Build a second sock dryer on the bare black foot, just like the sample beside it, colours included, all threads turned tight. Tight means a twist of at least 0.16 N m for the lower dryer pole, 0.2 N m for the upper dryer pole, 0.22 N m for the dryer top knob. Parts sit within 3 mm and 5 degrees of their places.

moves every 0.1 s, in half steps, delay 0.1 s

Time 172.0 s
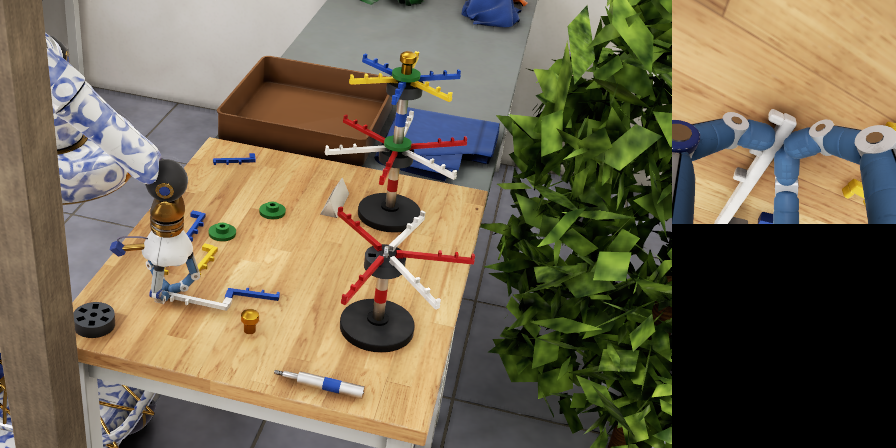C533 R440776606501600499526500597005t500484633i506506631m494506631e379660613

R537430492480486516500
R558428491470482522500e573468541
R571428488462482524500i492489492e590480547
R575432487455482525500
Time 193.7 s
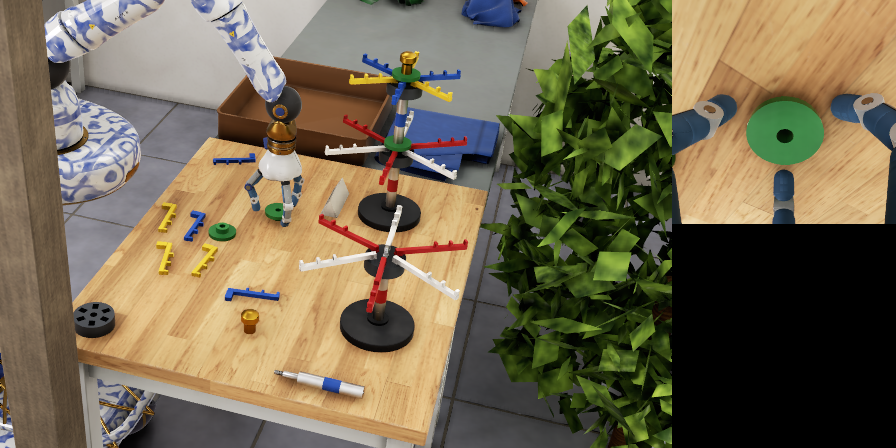C533 R487775685500600500599500483078t500453646i541523646m460523646e434651692

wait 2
Rt500509501i495497501m505497501
hold
Rt500509501i495497501m505497501
Rt500507499i494497500m506497500
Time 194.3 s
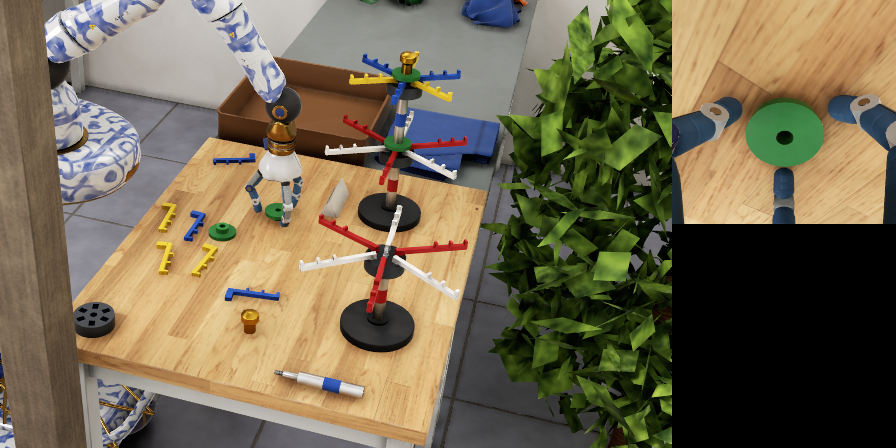C533 R487776685500600500599500483069t500459647i538522647m462522647e435651692

Rt500505499i494497500m506497500
Ri494497500m506497500
Rt500501500i494497500m506497500
Ri494497500m506497500
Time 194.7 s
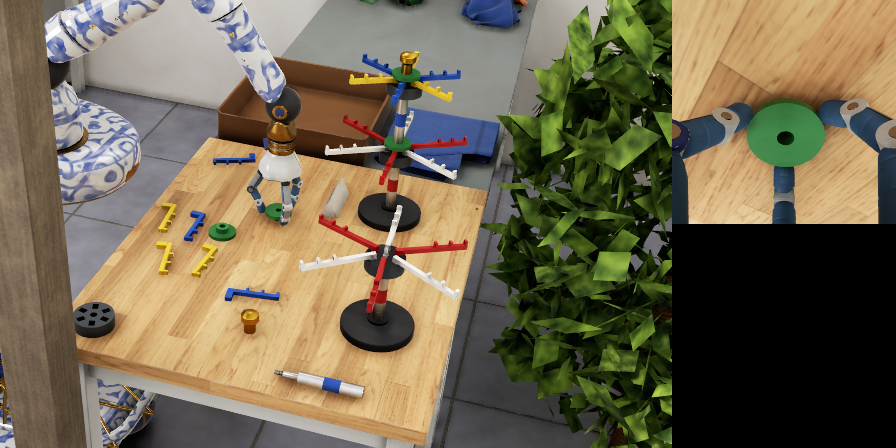C533 R487776685500600500599500483055t500466646i532518647m469518647e435651692

Ri494496499m506496499
Ri494497499m506496499
Rt500502500m506497499
hold
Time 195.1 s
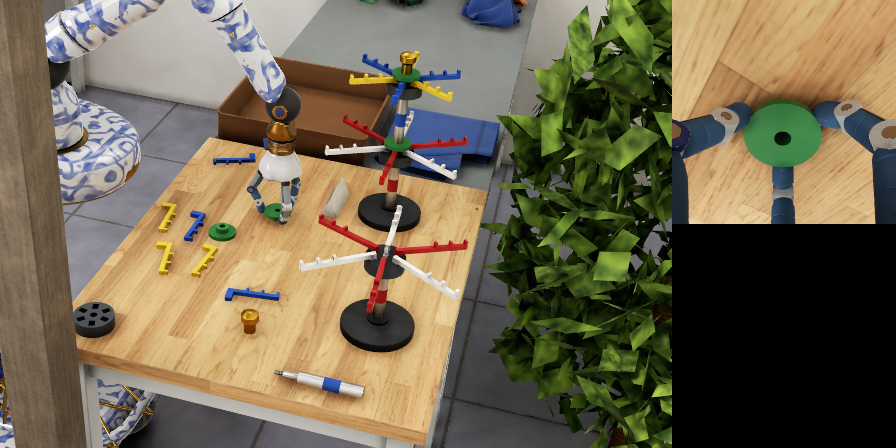C533 R488775685500600500599500483052t500465647i530516648m471516648e435651692

R498498500t500504500
R498490500t500505500
R500478500
R500462500
R501446496
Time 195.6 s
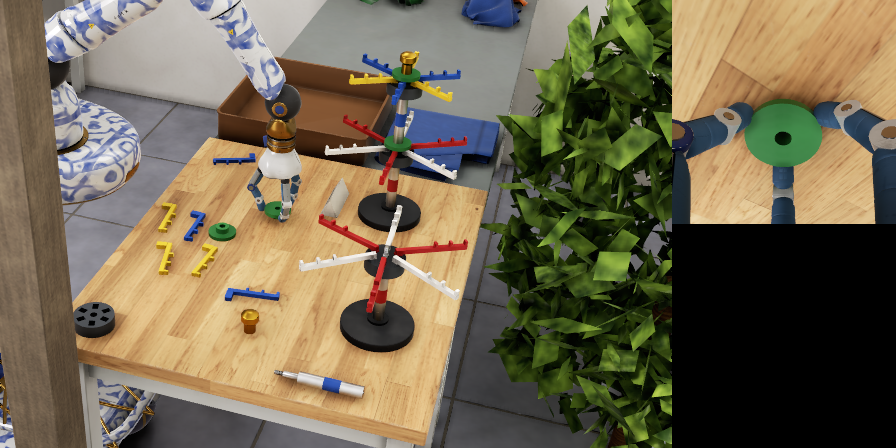C533 R487773685500600500599500483051t500466647i529517648m471516648e433649692

R499432479
R497426458
R498422438500502500500
R497418423
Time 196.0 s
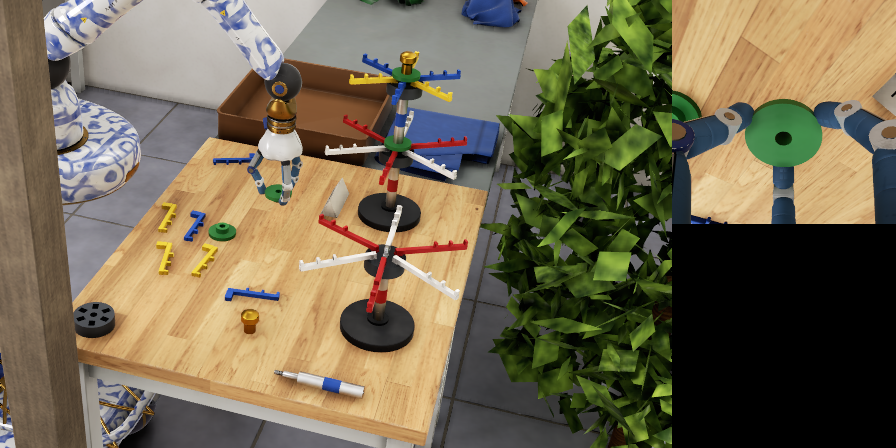C533 R487759681501600500599499483051t500466648i529517648m471516648e427641689

R497418417502502500500
R495422415
R496424411500502500500
R498426411
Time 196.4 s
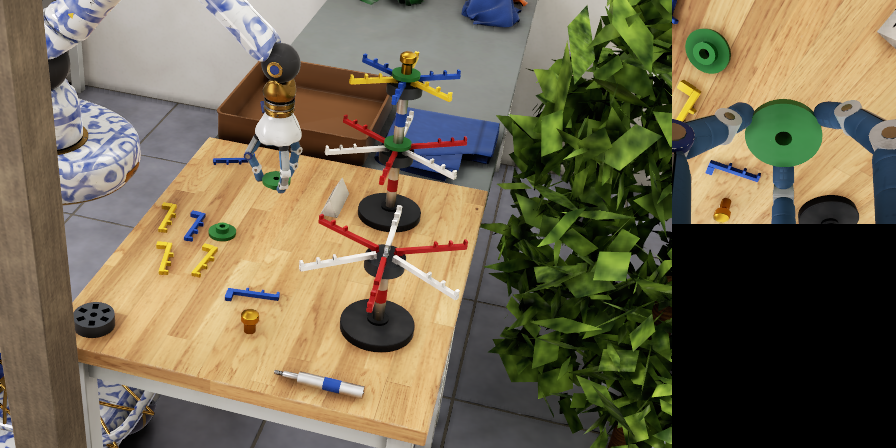C533 R486741663501600501598499482051t500466648i529517648m471516648e420635681

R496428411500502502500
R496428409
R497430407500502500500
R497432407
